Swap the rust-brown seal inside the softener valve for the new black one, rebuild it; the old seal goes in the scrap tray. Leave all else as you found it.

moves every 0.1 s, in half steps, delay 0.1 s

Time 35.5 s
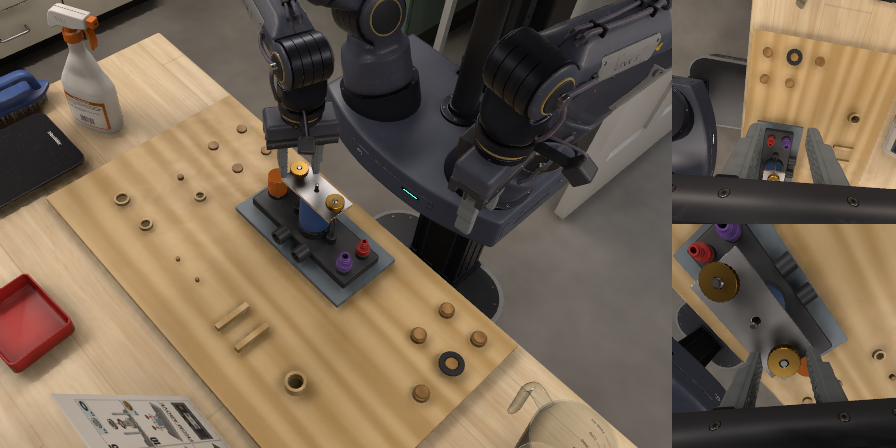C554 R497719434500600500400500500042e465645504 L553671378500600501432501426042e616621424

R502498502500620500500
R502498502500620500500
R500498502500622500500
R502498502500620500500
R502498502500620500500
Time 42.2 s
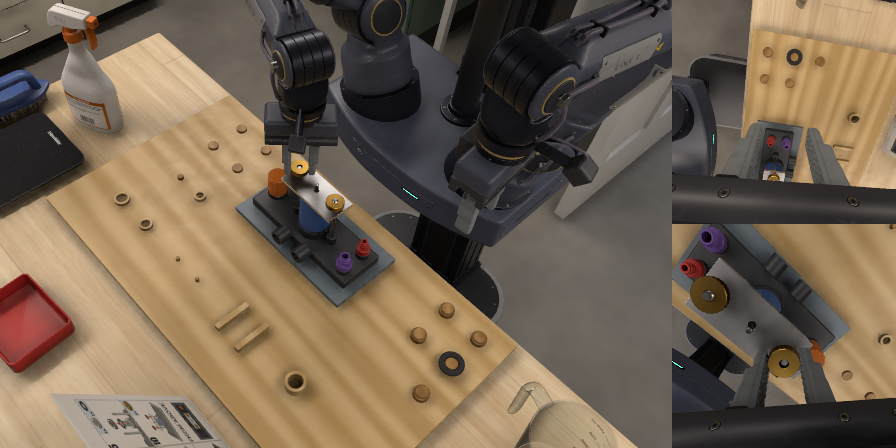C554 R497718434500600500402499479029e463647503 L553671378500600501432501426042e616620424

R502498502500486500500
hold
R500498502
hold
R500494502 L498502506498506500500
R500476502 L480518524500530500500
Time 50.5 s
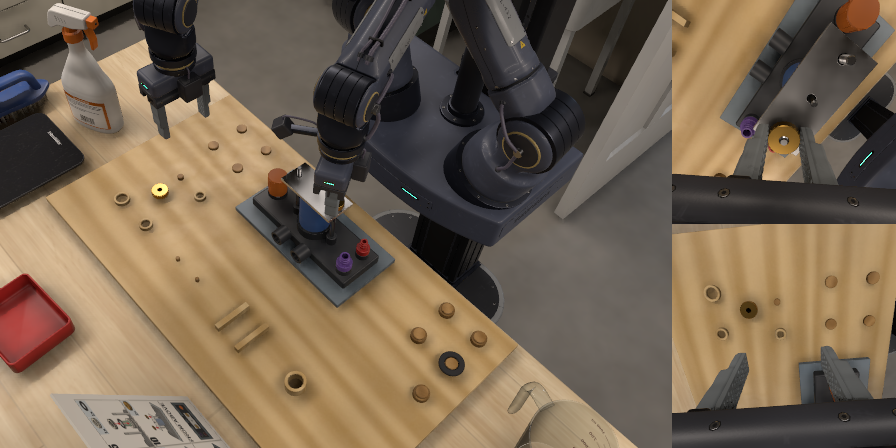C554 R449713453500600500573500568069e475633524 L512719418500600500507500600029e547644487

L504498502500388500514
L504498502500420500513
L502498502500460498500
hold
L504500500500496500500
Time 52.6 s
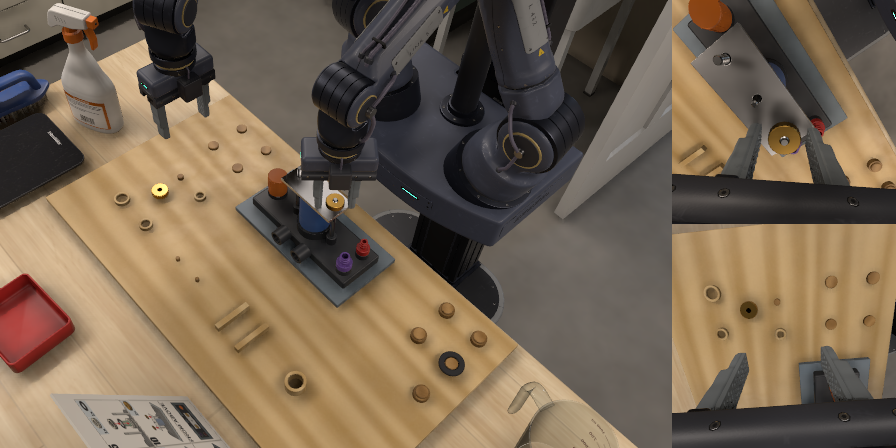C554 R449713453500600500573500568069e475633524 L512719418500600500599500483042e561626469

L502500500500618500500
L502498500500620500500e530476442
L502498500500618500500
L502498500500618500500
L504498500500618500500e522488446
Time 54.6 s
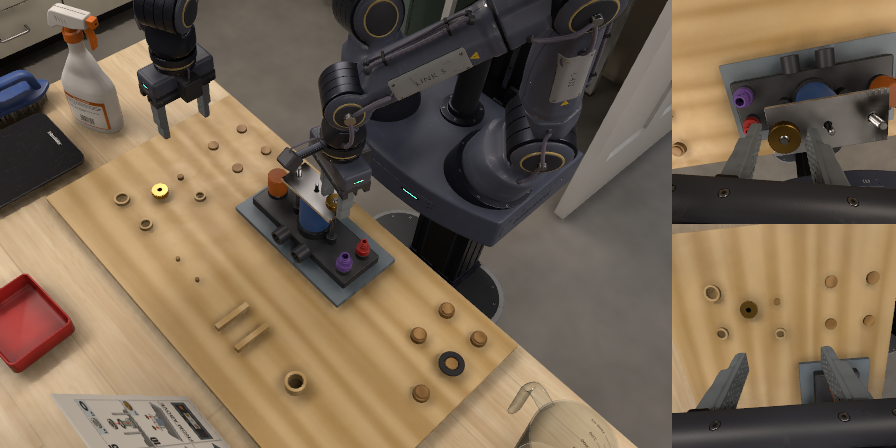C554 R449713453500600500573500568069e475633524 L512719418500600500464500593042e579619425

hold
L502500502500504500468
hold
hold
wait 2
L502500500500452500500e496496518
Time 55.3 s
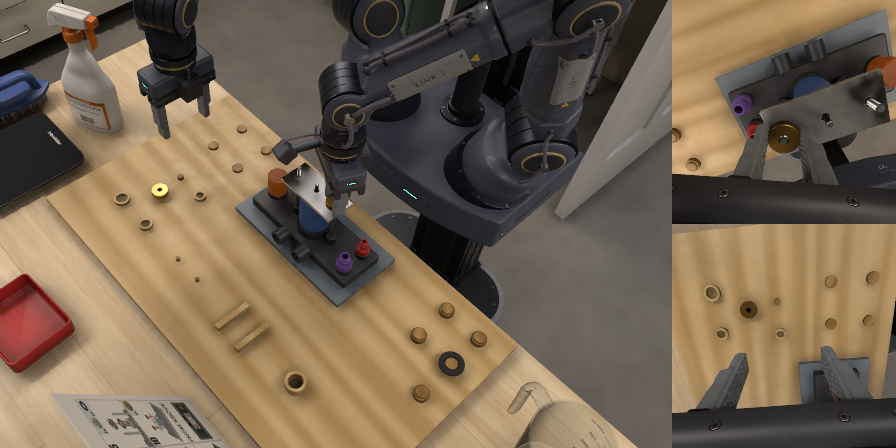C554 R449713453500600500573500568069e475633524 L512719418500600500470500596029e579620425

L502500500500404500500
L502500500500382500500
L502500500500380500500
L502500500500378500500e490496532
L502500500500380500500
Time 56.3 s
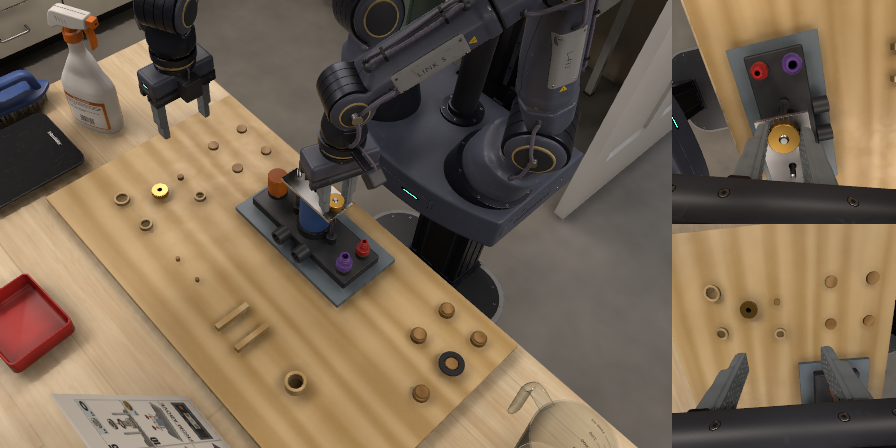C554 R449713453500600500573500568069e475633524 L512719418500600500421500439029e575618441

L502500500500378500500e480504546
L502500500500382500500
L502500500500382500500
L502500500500380500500e474512554
L502500500500382500500
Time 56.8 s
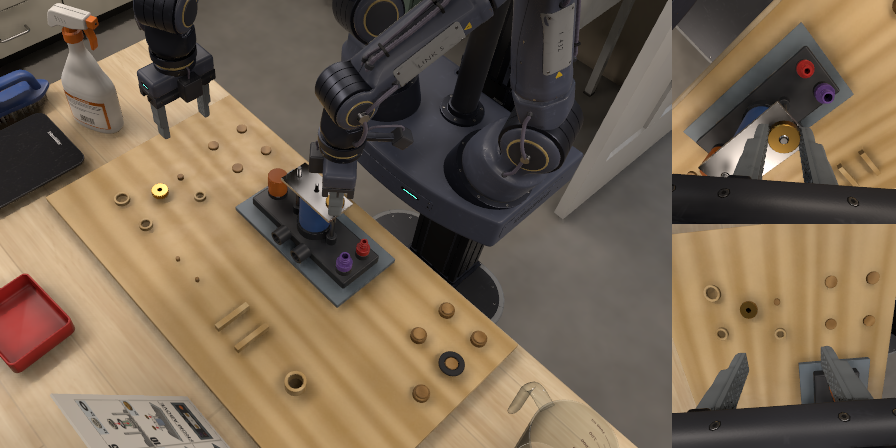C554 R449713453500600500573500568069e475633524 L512719418500600500516500401029e570620453

L502500500500378500500
L502500500500382500500e466522558
L502500500500378500500
L502500500500378500500
L502500500500378500500e462536560
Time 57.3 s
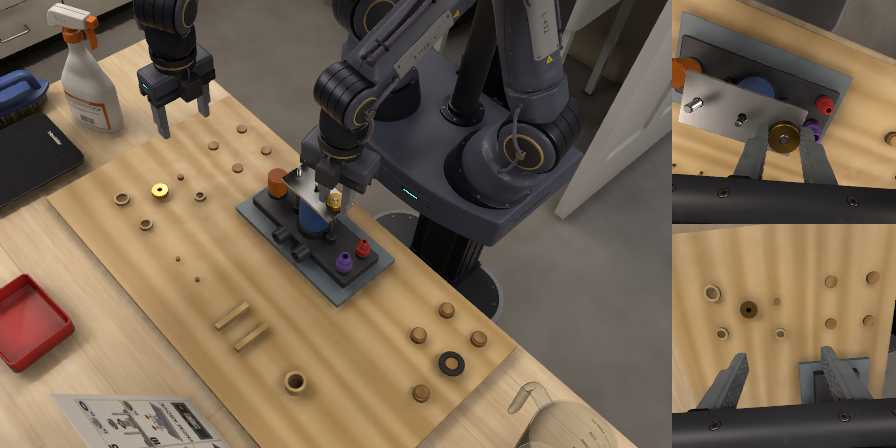C554 R449713453500600500573500568069e475633524 L512719418500600500595500468029e562625467

L502500500500380500500
L502500500500380498500
L502500500500380498500
L502500500500382500500e458550548
L502500500500380500500
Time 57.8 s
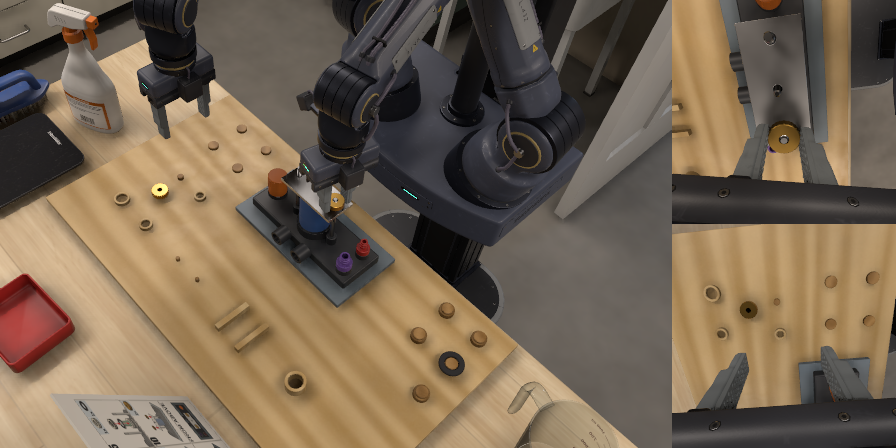C554 R449713453500600500573500568069e475633524 L512719418500600500574500568029e553636481

L502500500500380498500
L502500500500380500500
L502500500500382500500e464556530
L502500500500386500514
L502500500500420500513
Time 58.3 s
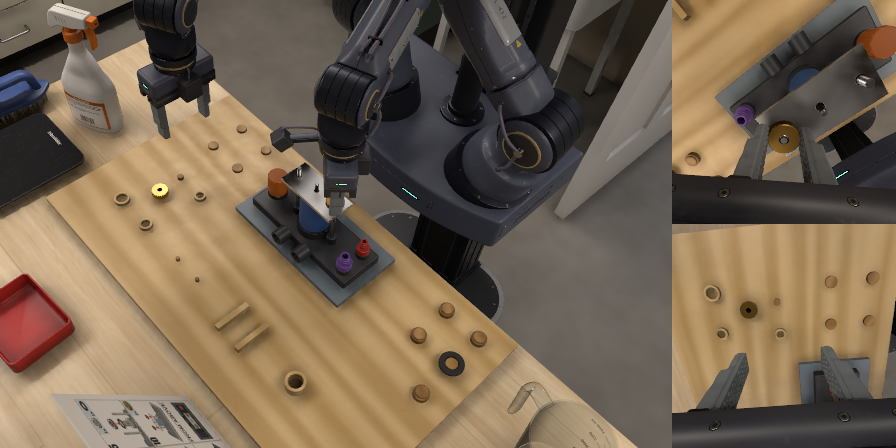C554 R449713453500600500573500568069e475633524 L512719418500600500476500597029e543650489

L502500500500458500500
hold
L504500500
hold
L504500500500500500500
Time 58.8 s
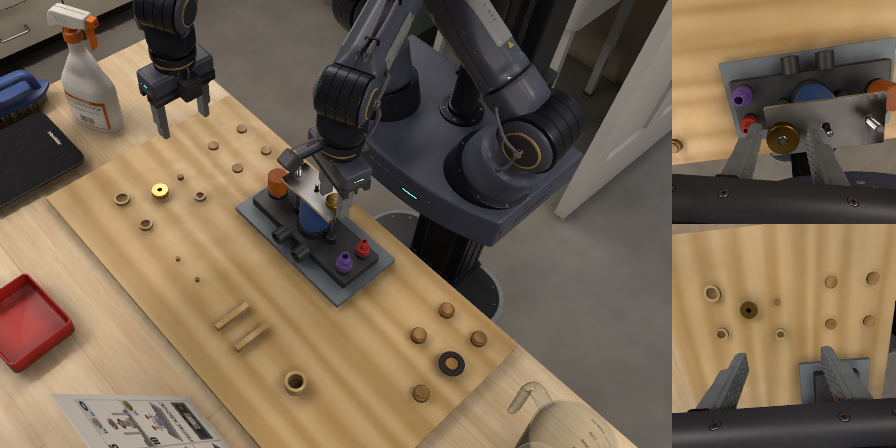C554 R449713453500600500573500568069e475633524 L512719418500600500450500587042e542652490

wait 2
L504498500500548500500
L504498500500596500500e524462484
L504498500500618500500
L502498500500622500500
L502498500500618502500e534448468
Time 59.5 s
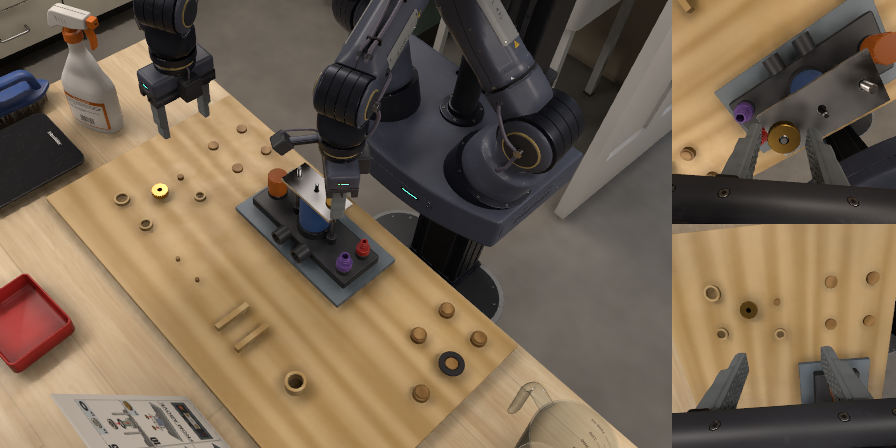C554 R449713453500600500573500568069e475633524 L512719418501600500512500599042e548642485

L502498500500620502500
L504500500500620500500
L504500500500620500500e536456454
L502498500500620500500
L502498500500620500500
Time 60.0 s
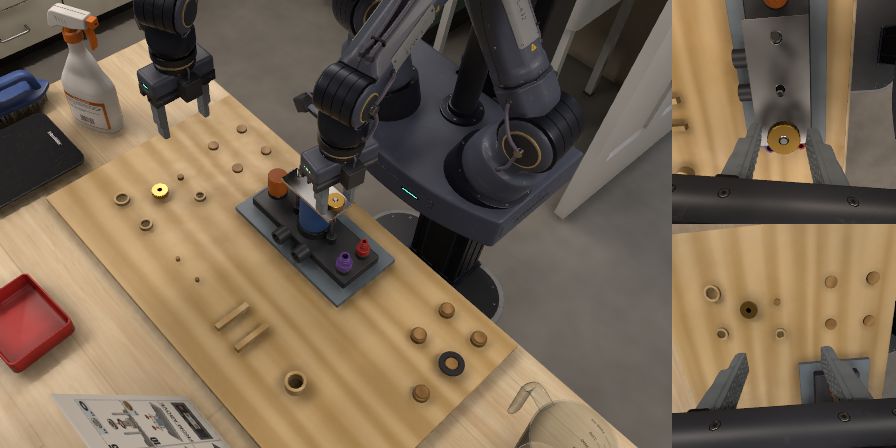C554 R449713453500600500573500568069e475633524 L512719418500600500588500547042e556632477

L502498500500620500500e534464446
L504498500500620500500
L504498500500618500500
L504498500500620500500e530474442
L502500500500620500500
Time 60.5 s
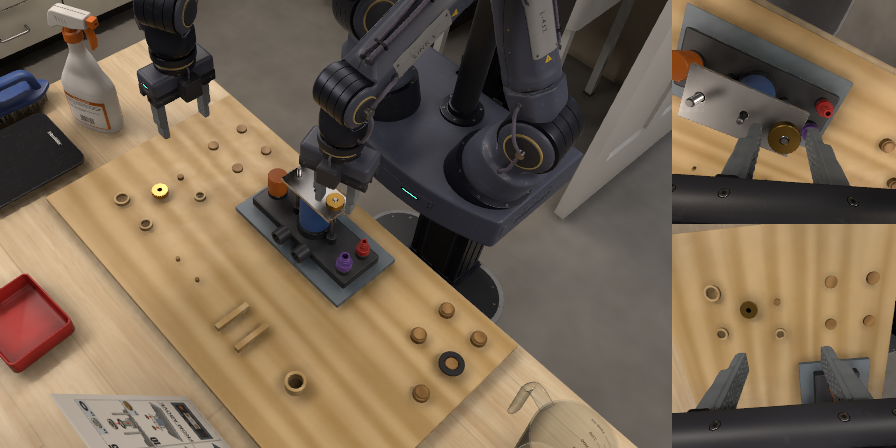C554 R449713453500600500573500568069e475633524 L512719418500600500577500436042e567622460

L502500500500620500500
L502498500500620500500e524488446
L504498500500620500500
L502498502500620500500e518494454
L502498500500620500500
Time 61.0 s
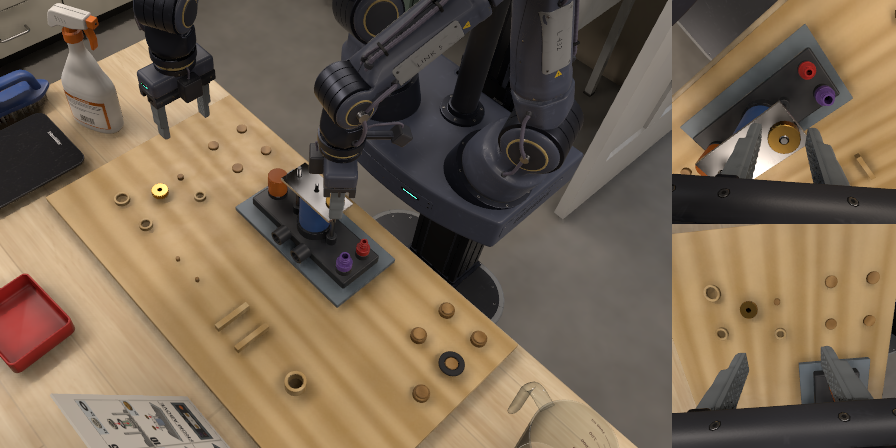C554 R449713453500600500573500568069e475633524 L512719418500600500481500402042e573618446

L502498500500622500500
L504500500500618500500e512500462
L504500502500620500500
L502498502500618500500
L502498500500620500500e508502466
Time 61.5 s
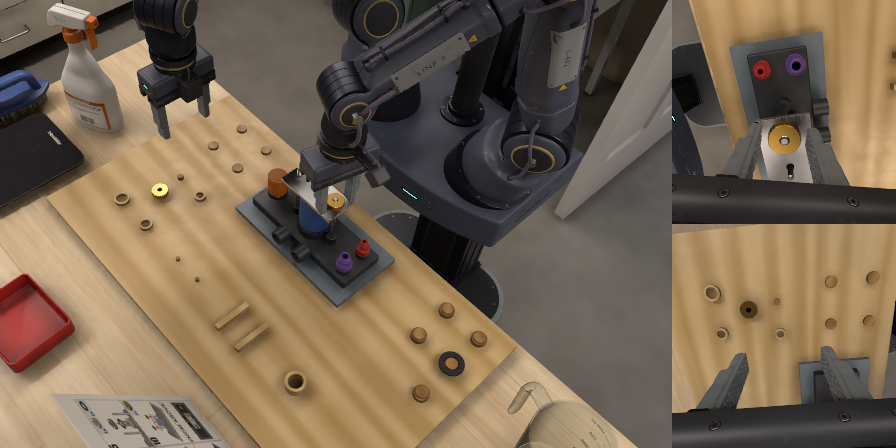C554 R449713453500600500573500568069e475633524 L512719418500600500404500471042e577618435

L502498500502618500500
L502500502502620500500
L502500500500618500500e506504474
L502500500500622502500
L502498500500614502460
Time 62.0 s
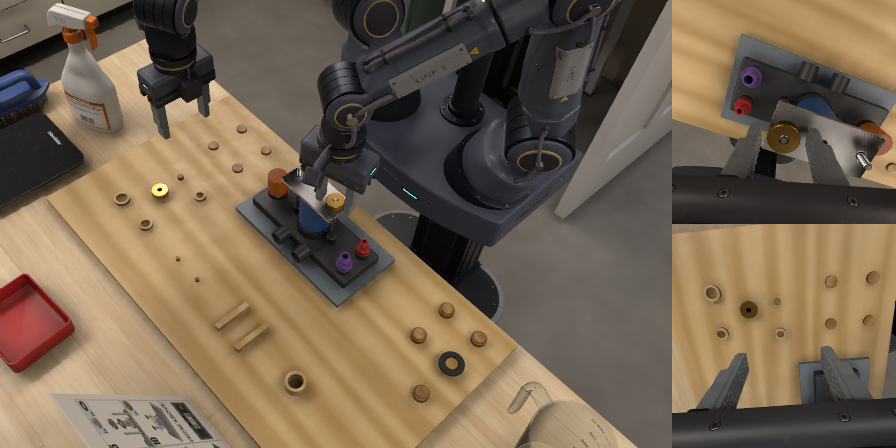C554 R449713453500600500573500568069e475633524 L512719418501600500429500570042e578619428

L504498500500578500460
L504498500500538500460
L502498502500514500500
L502500502500504500470
hold
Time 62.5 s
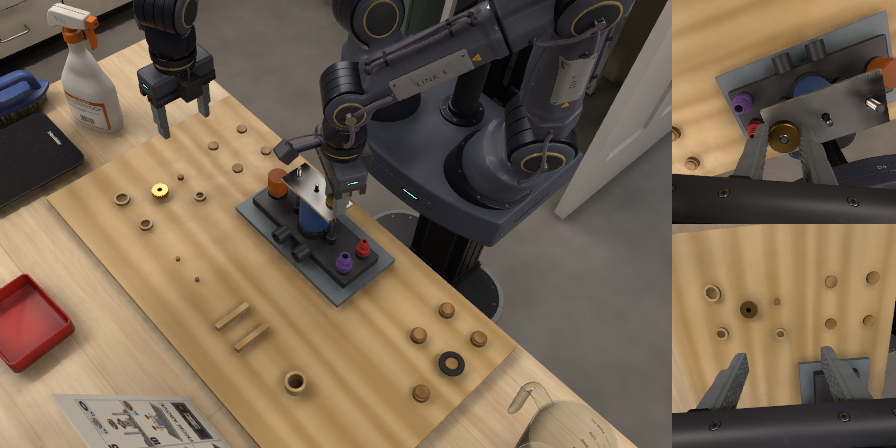C554 R449713453500600500573500568069e475633524 L512719418500600500470500595028e579620425

hold
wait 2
L502500500500452500500e494496516
L502500500500404500500
L502500500500382500500
L502500500500380500500
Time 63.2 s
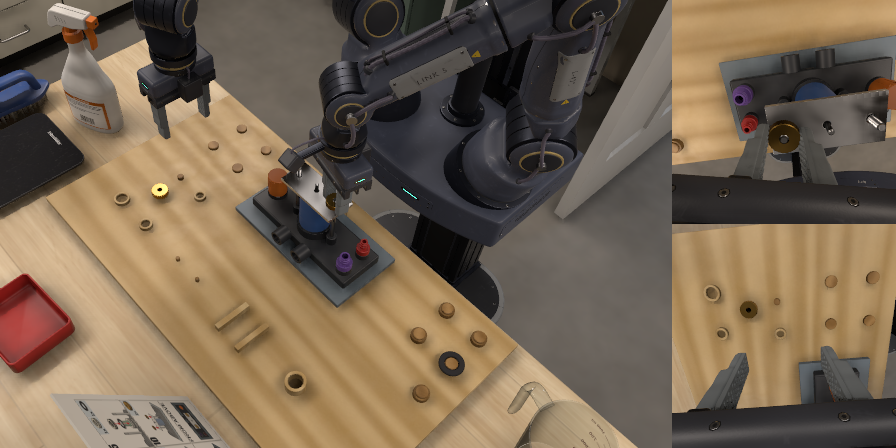C554 R449713453500600500573500568069e475633524 L512719418500600500433500574028e578619429

L502500500500380500500e490496532
L502500500500380500500
L502500500500382500500
L504500500500382500500e488498534
L504500500500380500500
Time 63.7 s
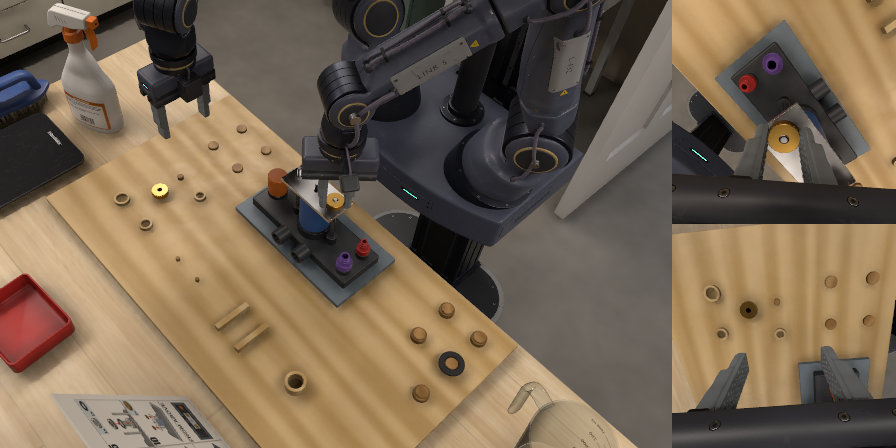C554 R449713453500600500573500568069e475633524 L512719418500600500403500476028e576618437

L504500500500380500500
L504500500500380500500e484502542
L504500500500380500500
L504500500500380500500
L504500500500382498500e476510550
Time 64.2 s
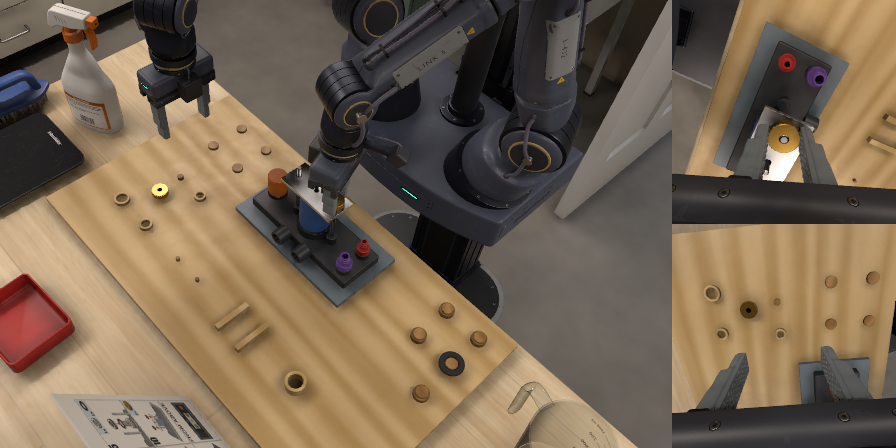C554 R449713453500600500573500568069e475633524 L512719418499600500464500407028e573618445

L504500500500380498500
L504500502500382500500e472514556
L504500502500380500500
L504500502500380500500
L504500502500382500500e466528560
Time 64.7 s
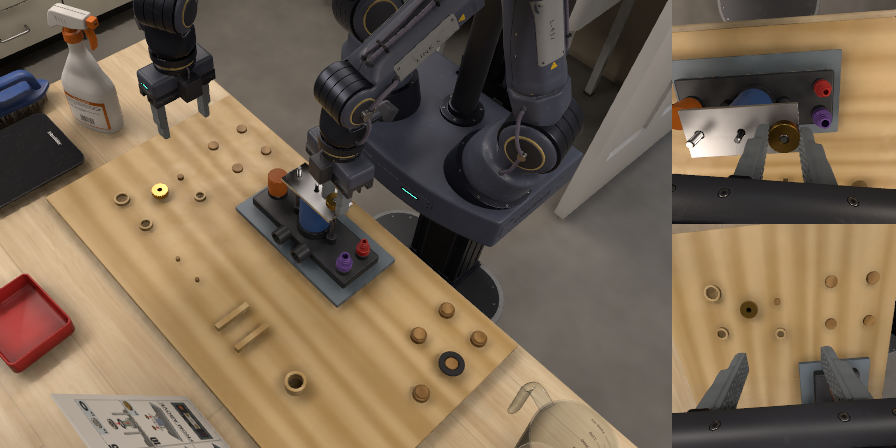C554 R449713453500600500573500568069e475633524 L512718418500600500565500424028e567621459

L504500502500382500500
L504500502500380500500
L504500502500382500500e460538554
L504500502500380500500
L504500502500380500500
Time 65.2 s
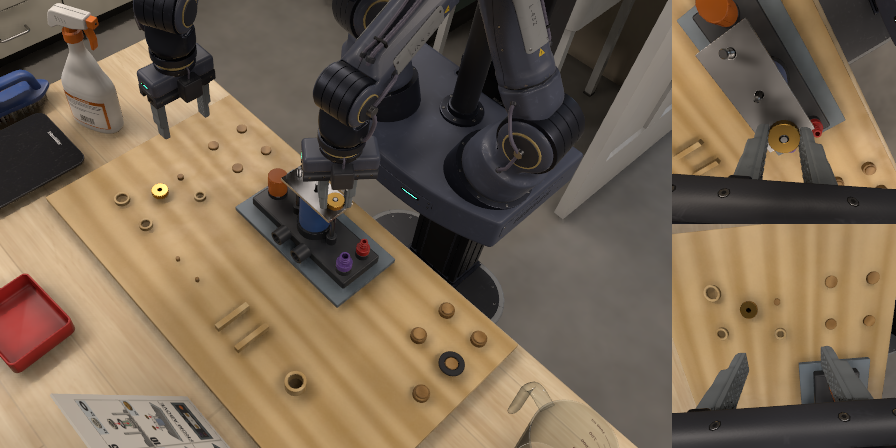C554 R449713453500600500573500568069e475633524 L512718418500600500595500532028e557631476

L502500502500382500500e458550546
L502500502500382500500
L502500502500380500500
L502500502500378500500e462554532
L502500502500380500500
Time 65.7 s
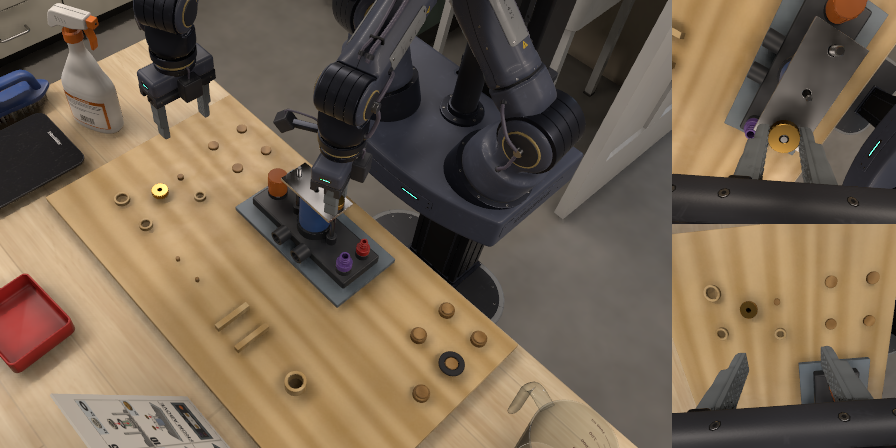C554 R449713453500600500573500568069e475633524 L512718418500600500529500596028e549641485

L502500502500386500515
L502500500500422500514e474538514
L502500500500460500500
L502500500500486500500
hold
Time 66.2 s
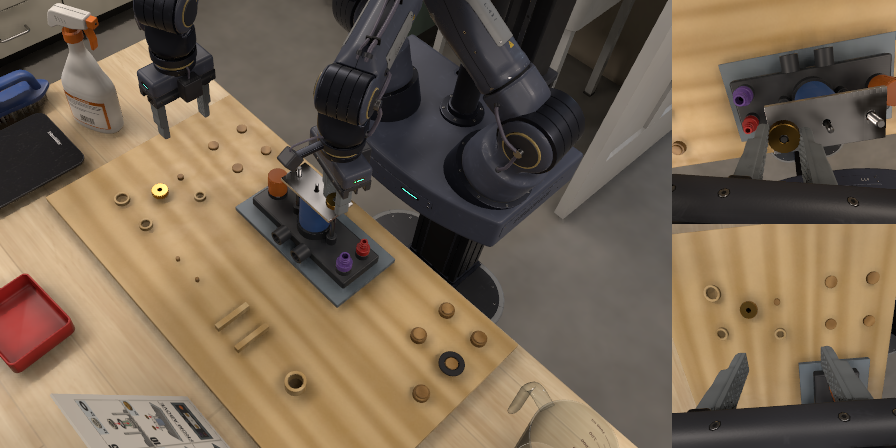C554 R449713453500600500573500568069e475633524 L512718418500600500450500587035e542652490

L504500500500500500500
hold
hold
hold
L502498500500548500500
L502498500500596500500
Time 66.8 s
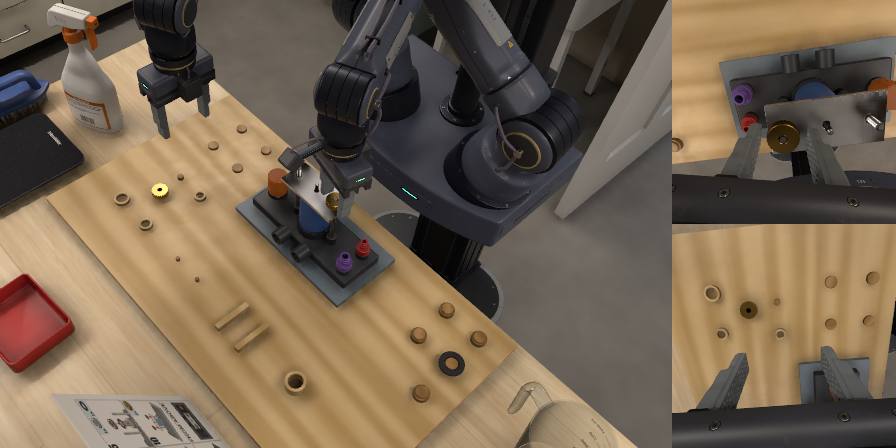C554 R449713453500600500573500568069e475633524 L512718418501600500461500592042e543650489

L504498500500618502500e532448476
L504498500500620502500
L502498500500618500500
L502498498500620500500
L502498498500618500500e534456460
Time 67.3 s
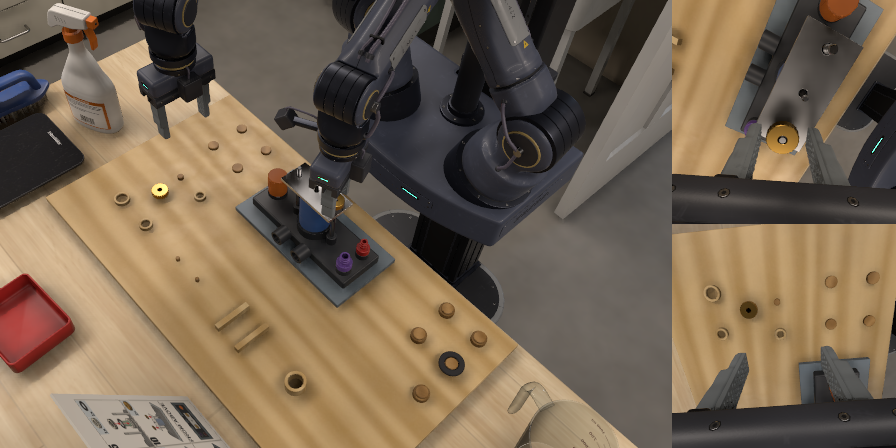C554 R449713453500600500573500568069e475633524 L512718418500600500561500579042e552636481

L504500500500620500500
L502500500500618500500
L504498500500622500500e536460448
L502498500500620500500
L504498500500620500500
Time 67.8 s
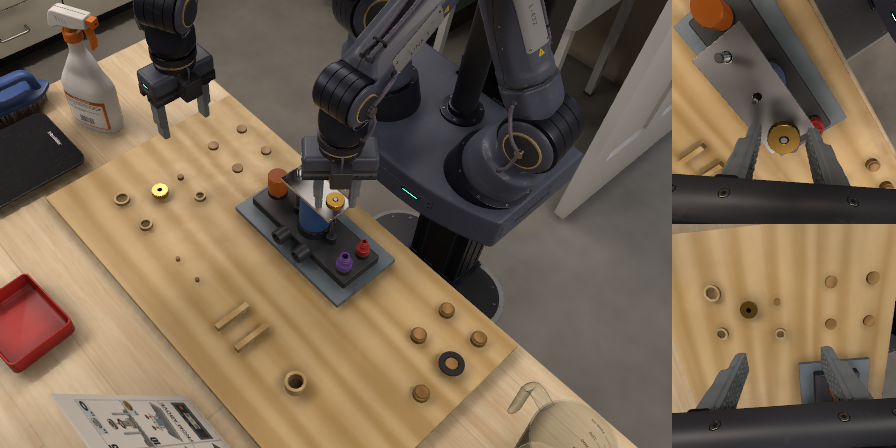C554 R449713453500600500573500568069e475633524 L512718418500600500599500484042e562626469

L502498500500620500500e532470442
L504498500500620500500
L502500500500620500500
L502500500502618500500e524486446
L502498500500620500500
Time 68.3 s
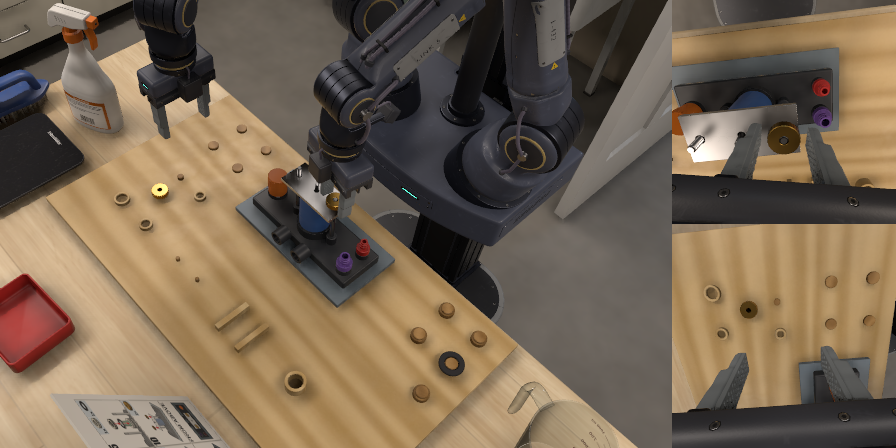C554 R449713453500600500573500568069e475633524 L512719418500600500543500410042e568620456

L504498500500620500500
L504498500500618500500e518492452
L502498500500620500500
L502498502500620500500
L502500502500622500500e512500460
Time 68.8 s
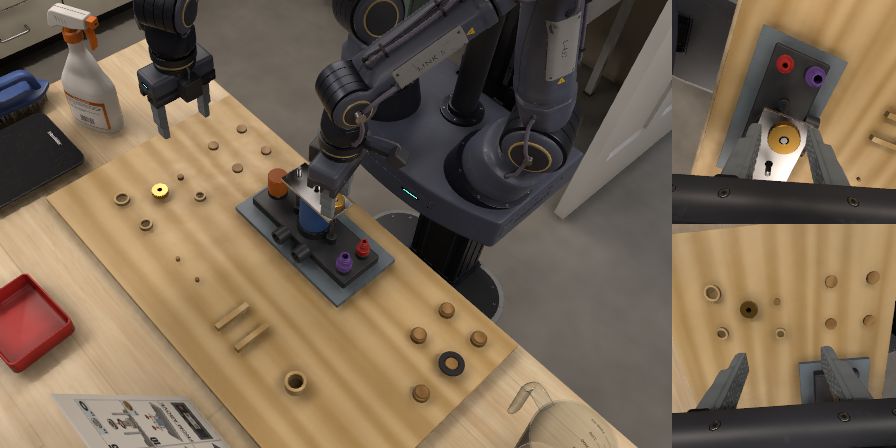C554 R449713453500600500573500568069e475633524 L512718418500600500442500419042e574618444

L502500500500622500500
L502498500500618500500
L502498500502620500500e510502466
L502498500502620500500
L502498502500618500500
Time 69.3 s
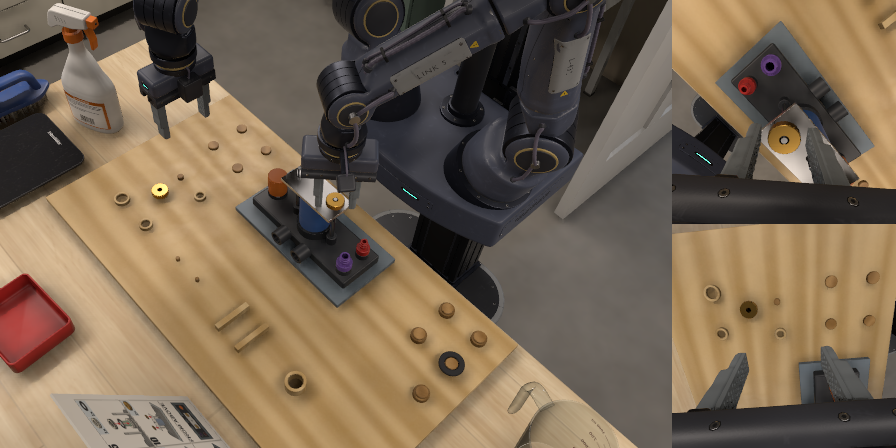C554 R449713453500600500573500568069e475633524 L512718418500600500401500514042e577618433

L504498500500618502500e506502474
L504500500500620500500
L502500500500616500460
L502500502500578500460
L502498500500540502460
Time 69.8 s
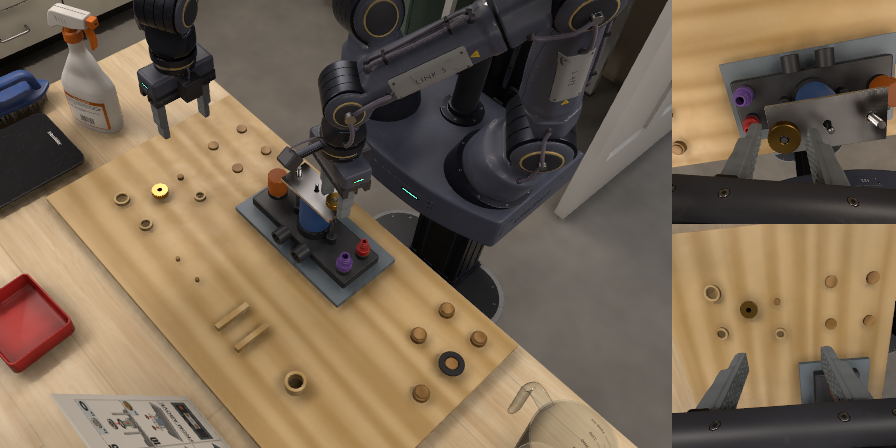C554 R449713453500600500573500568069e475633524 L512718418501600500464500593042e579619426

L502498502500514500500
L502498500500504500465
hold
hold
hold
hold
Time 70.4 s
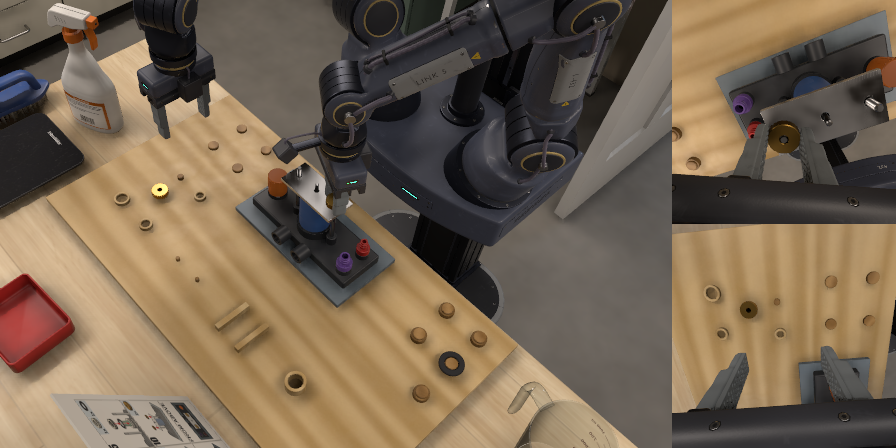C554 R449713453500600500573500568069e475633524 L512718418500600500470500595029e579619425

L502500500500452500500
L502500500500404500500e494496524
L502500500500382500500
L502500500500380500500
L502500500500378500500e492496530
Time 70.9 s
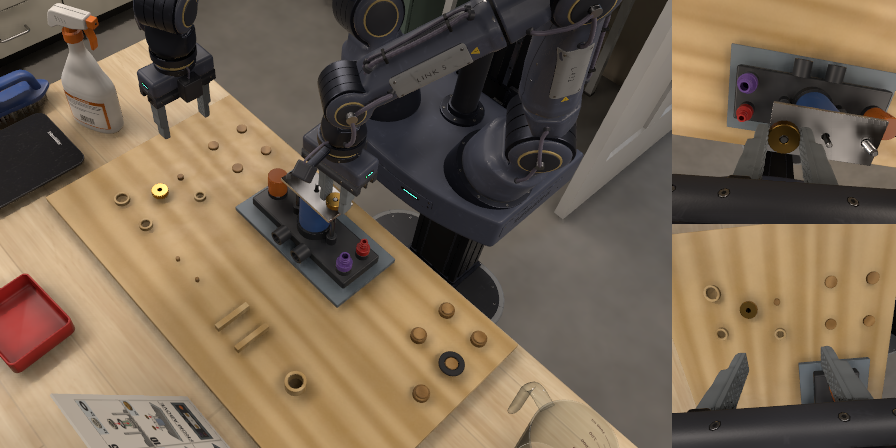C554 R449713453500600500573500568069e475633524 L512718418500600500419500559029e578619429

L502500500500378500500
L502500500500378500500
L502500500500380500500e490498534
L504500500500382500500
L504500500498382500500
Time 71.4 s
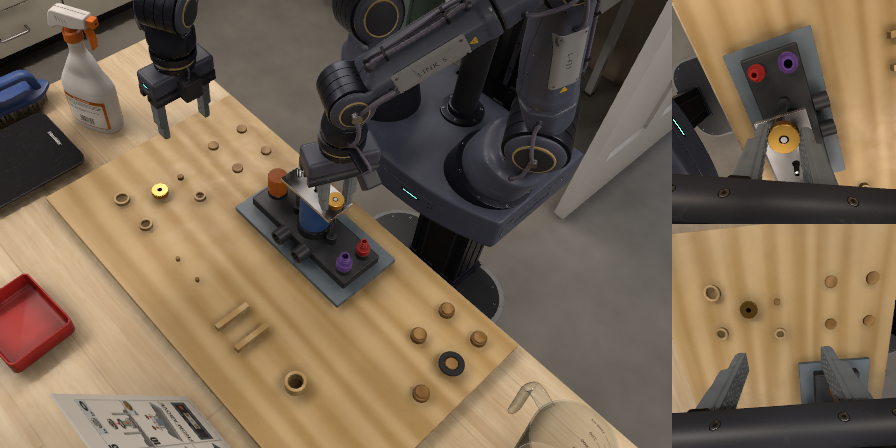C554 R449713453500600500573500568069e475633524 L512718418500600501416500446029e576618438

L504500500498382500500e484500542
L504500500500378500500
L504500500500380500500e478506550
L504500500500380500500
L504500500500380500500
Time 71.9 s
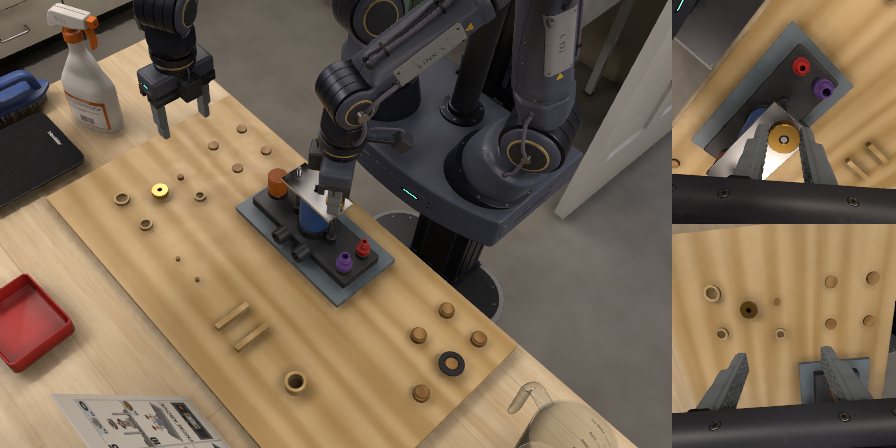C554 R449713453500600500573500568069e475633524 L512718418500600500506500400029e572619450

L504500500500380500500e472514556
L504500500500380500500
L504500500500380498500
L504500500500378498500e464528560
L504500500500378500500
